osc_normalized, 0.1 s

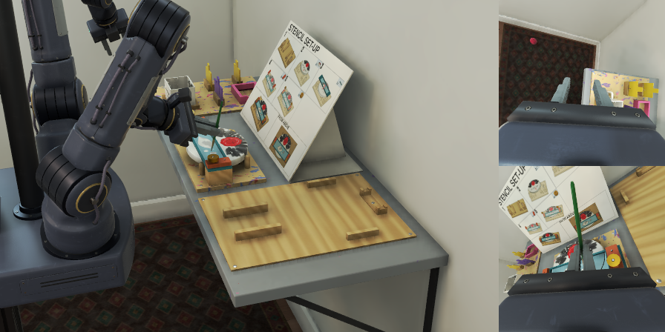R 394 51 123, 85 24 -47, -2 -87 -49, 5. L 248 600 164, 23 49 -84, 96 0 27, 45. Base. Camera 42 -1453 838, 25 85 -47, 96 -29 -1

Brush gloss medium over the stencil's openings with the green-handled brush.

[0.001, 0.001, -0.002, 0.000, 0.000, 0.000, 0.99, 0.000, 0.000, 0.000, 0.000, 0.000, 0.000, 0.19, 0.000, 0.000, 0.000]
